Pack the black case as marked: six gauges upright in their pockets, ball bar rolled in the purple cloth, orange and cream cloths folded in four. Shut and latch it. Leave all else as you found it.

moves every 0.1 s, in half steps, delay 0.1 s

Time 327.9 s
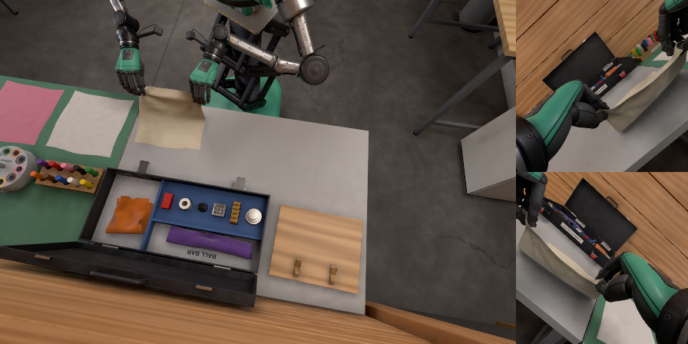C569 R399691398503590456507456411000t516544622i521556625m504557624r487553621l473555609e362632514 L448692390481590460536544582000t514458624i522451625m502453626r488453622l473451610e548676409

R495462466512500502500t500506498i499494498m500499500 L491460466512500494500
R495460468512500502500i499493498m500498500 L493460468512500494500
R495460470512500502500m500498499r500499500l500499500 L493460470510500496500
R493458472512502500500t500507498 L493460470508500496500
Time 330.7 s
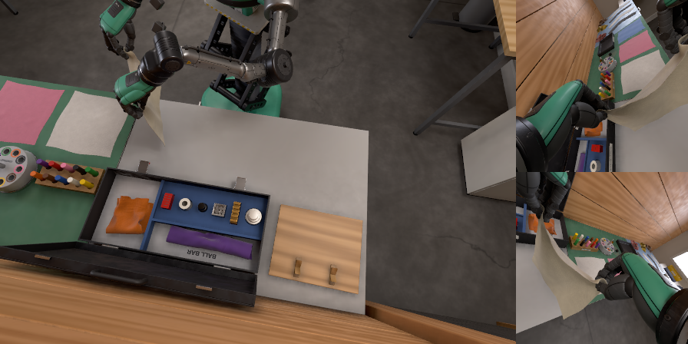C569 R406651403488599491422485439000t516544623i522556626m504555624r487550621l472553609e393582495 L419652357486599499598514513000t512457623i522451625m502453626r488453622l473451610e509654391

R518500516500526500500e506510478 L464500509498526502500
R516502514500526500500 L466500509498526502500
R514502514500524500500 L468500511500524500500
R514500512500524500500 L470500511500522500500
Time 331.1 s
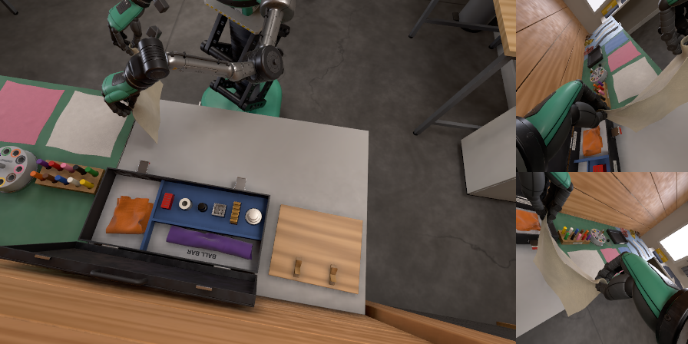C569 R409652407487599493412485455000t516544623i522556626m505555624r487550621l472552609e395583491 L412652359485599501599515495000t512457623i522452625m502453626r488453622l473451610e502651392

R514498510500522500500 L470500513500522500500
R514500510502520500500 L472500513500520500500
R512500508502518500500 L474500513500518500500
R506502506500512500500 L484500510500512500500
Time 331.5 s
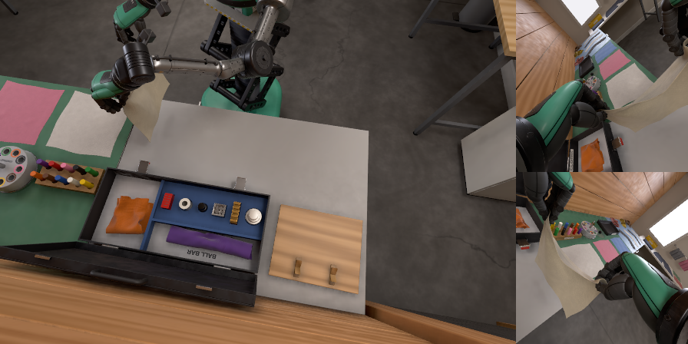C569 R412651409486599495406485468000t516544623i522556626m505555624r487550621l472552609e399583488 L406653361486599503597515480000t512457623i522452625m502452626r488453622l473451610e495647393

hold
hold
hold
R502498500
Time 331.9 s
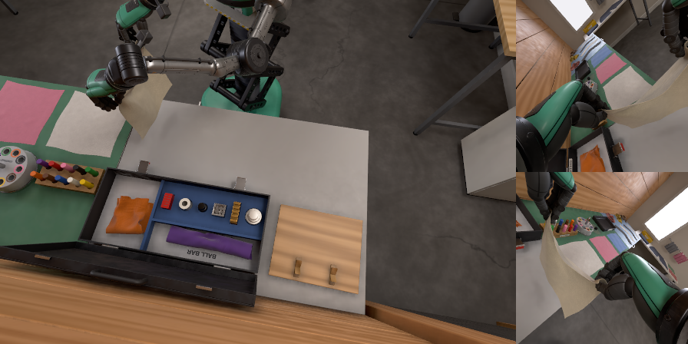C569 R412652409486599496405485471000t516544623i522556626m505555624r487550621l472552609e400583488 L404653362486599504596515476000t512457623i522452625m502452626r488453622l473451610e494647394

hold
L500500500
hold
hold
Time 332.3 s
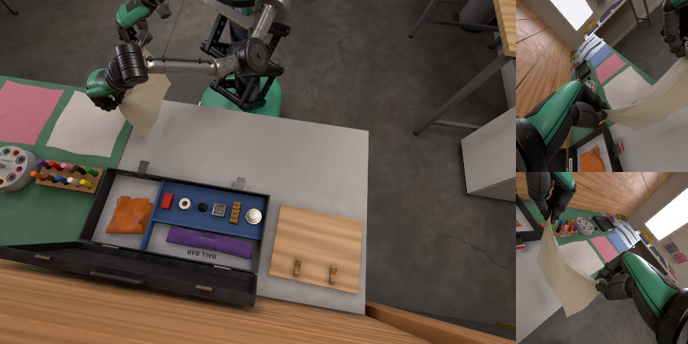C569 R412652409486599496405485471000t516544623i522556626m505555624r487550621l472552609e400583488 L404653362486599504596515477000t512457623i522452625m502452626r488453622l473451610e494647394

hold
hold
hold
hold
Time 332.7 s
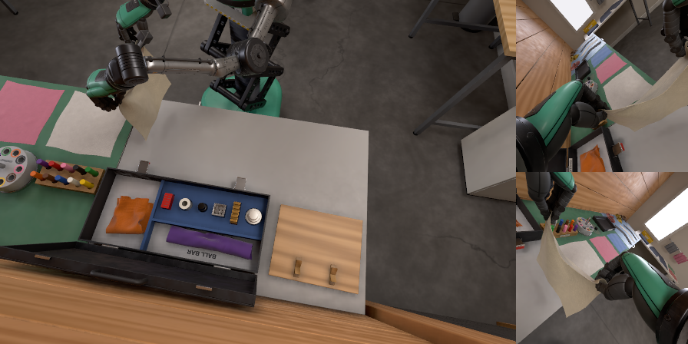C569 R412652409486599496405485471000t516544623i522556626m505555624r487550621l472552609e400583488 L404653362486599504596515477000t512457623i522452625m502452626r488453622l473451610e494647394

hold
hold
hold
R496506502 L494506500
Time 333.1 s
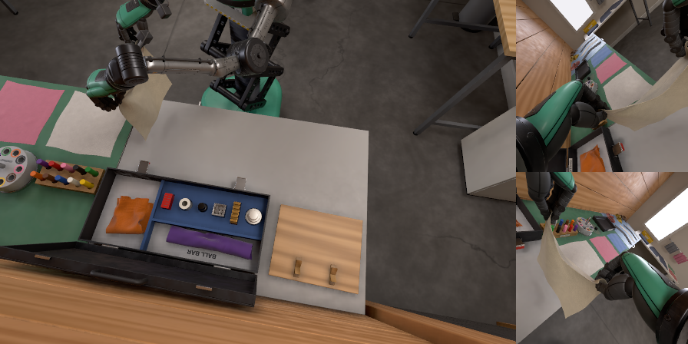C569 R412652409486599496405485471000t516544623i522556626m505555624r487550621l472552609e400583488 L404653362486599504596515477000t512457623i522452625m502452626r488453622l473451610e494647394

R490512502 L490514502
R484520502 L486520502
R484522502 L486522502
R488524504 L488522502
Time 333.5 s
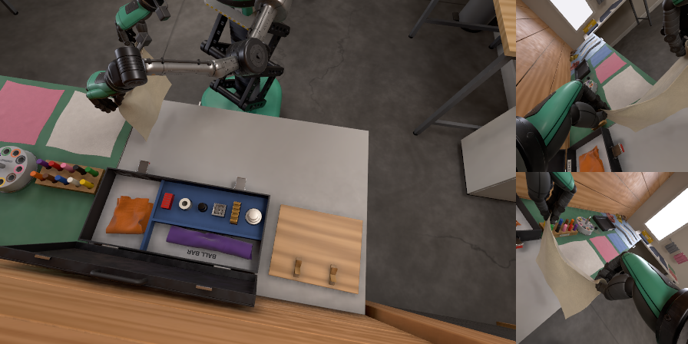C569 R410655409486599496405485471000t516544623i522556626m505555624r487550621l472552609e398584488 L402656363486599504596515477000t512457623i522452625m502452626r488453622l473451610e493648394

R492524502500502500500e488516492 L492524500498498500500
R494528502e482526488 L494528498
R496532500500502500500e484526486 L496532498
R498532500 L498532500
